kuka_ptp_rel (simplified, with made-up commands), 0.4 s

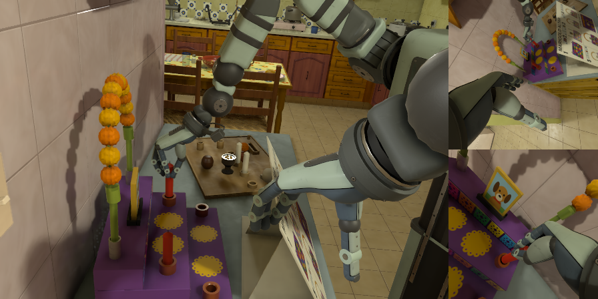R joints 127 8 -16 112 -10 26 6, 526 -320 181, 9 7 -99, 95 -31 6, 3, tips 13 28 104, 17 39 104, 3 49 106, -10 41 102. L joints 141 31 19 85 -1 -52 -79, 547 203 377, 0 0 -100, -28 96 0, 81, tips 13 10 103, 18 -89 104, 3 -89 105, -11 -90 102. Torso joints 821. Base. Camera 770 446 614, -41 -81 -41, -91 41 8

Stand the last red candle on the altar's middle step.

R: PTP_REL {A1 -1.21, A2 0.46, A3 0.12, A4 -0.81, A5 -0.45, A6 0.52, A7 -0.42}
R: GRIP(0.0)
R: SET_thumb({thumb_x -0.9, thumb_y -1.0, thumb_z 0.0})
L: PTP_REL {A1 -0.15, A2 -0.08, A3 0.08, A4 -0.18, A5 -0.01, A6 -0.06, A7 0.05}
